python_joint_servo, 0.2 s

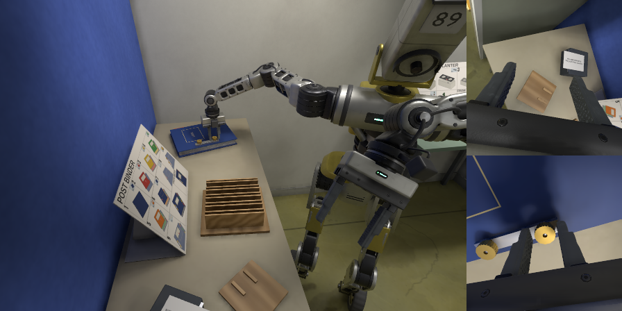R joints 90 141 -115 73 98 -66 -109, -96 -678 862, 0 0 -100, -64 77 0, 32. L joints 131 5 -114 85 98 -51 -94, 532 -84 1179, 60 -28 -75, -4 -95 32, 70. Torso joints 438. Base. Camera 863 -138 1540, -74 -34 -59, -40 92 -2
right.servo_j([1.564, 2.461, -2.004, 1.279, 1.711, -1.160, -1.905])
right.gripper.move(0.032)
left.servo_j([2.278, 0.088, -1.983, 1.486, 1.711, -0.891, -1.635])
left.gripper.move(0.070)
torso.move(0.438)
base.move(0.000, 0.000, 0.000)

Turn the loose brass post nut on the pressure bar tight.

right.servo_j([1.565, 2.461, -2.003, 1.279, 1.710, -1.160, -1.914])
